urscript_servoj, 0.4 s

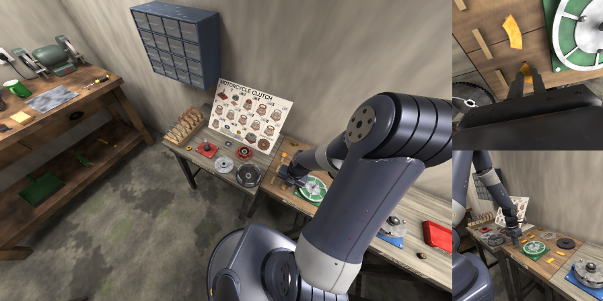R joints -17 40 110 1 30 15, 399 105 22, 0 1 -100, 2 -100 -1, 20. Torso joints 520. Base. Camera 2 193 715, 49 31 -81, 53 -85 0
servoj([-0.2957, 0.7046, 1.9138, 0.0134, 0.5250, 0.2669])
rq_move(208)
set_torso([0.520])
set_base([0.000, 0.000, 0.0000])

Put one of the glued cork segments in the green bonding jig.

servoj([-0.2276, 0.5951, 1.9210, 0.0111, 0.6288, 0.4368])
rq_move(218)
set_base([0.000, 0.000, 0.0002])
